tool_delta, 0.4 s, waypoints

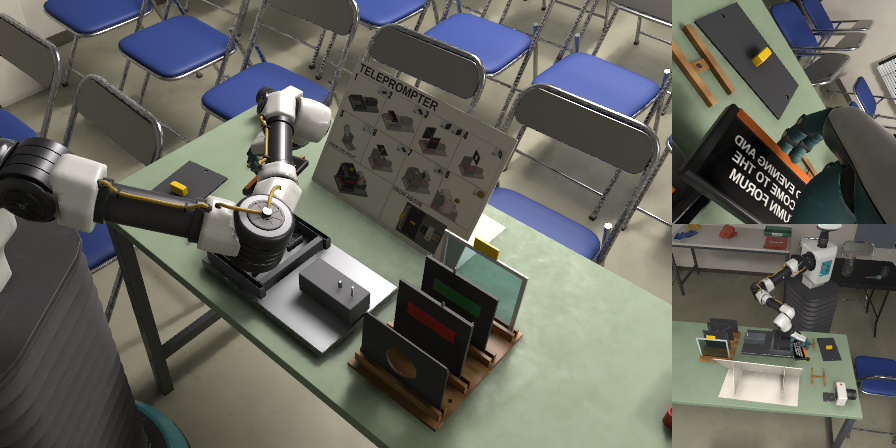R -128 960 1153, 10 97 20, -88 -1 47, 66, tips 14 3 124, 24 84 125, 7 84 125, -10 41 57, -21 38 54. Base. Camera 1067, 0 69 72, 100 0 0

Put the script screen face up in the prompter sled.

R503501496500499500485t504546491i498480497m499479495r500500500l501500500 B461586400
